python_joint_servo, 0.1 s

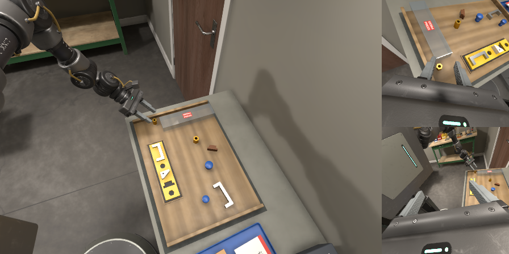R joints 70 33 -46 116 -65 42 -108, 373 -42 466, -51 79 -34, 85 52 -5, 110. L joints 41 91 -115 93 30 15 -107, 331 599 86, 68 -29 -67, -39 -92 0, 44. Torso joints 913. Camera 395 80 799, 11 52 -85, 99 -15 4
right.servo_j([1.226, 0.579, -0.806, 2.022, -1.127, 0.727, -1.883])
right.gripper.move(0.110)
left.servo_j([0.710, 1.594, -2.013, 1.631, 0.521, 0.262, -1.874])
left.gripper.move(0.044)
torso.move(0.913)

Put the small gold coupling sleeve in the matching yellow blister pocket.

right.servo_j([1.226, 0.581, -0.805, 2.023, -1.127, 0.728, -1.884])
left.servo_j([0.702, 1.576, -2.014, 1.546, 0.528, 0.360, -1.874])
